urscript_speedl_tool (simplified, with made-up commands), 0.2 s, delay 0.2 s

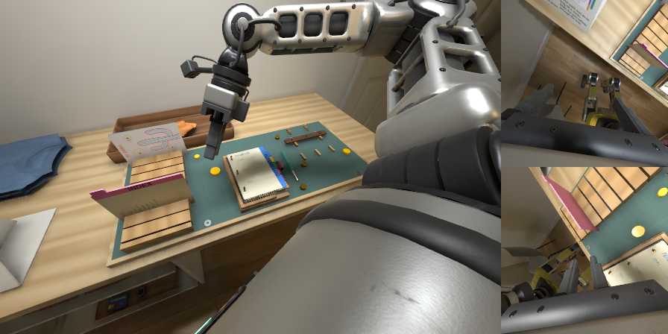R -79 233 259, -32 86 -41, 6 45 89, 22. L -357 64 -49, 0 100 0, 75 0 66, 110. Base. Head -41 48. Camera 427, 0 74 68, 100 0 0

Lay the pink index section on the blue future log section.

right: speedl(in_tool([0.166, -0.033, 0.046, -0.55, -0.55, -0.68]), a=5)
right: rq_move(204)
left: speedl(in_tool([0.000, 0.000, 0.000, 0.00, 0.00, 0.00]), a=5)
left: rq_move(0)
set_base([0.000, 0.000, 0.00])
set_head([0.00, 0.00])
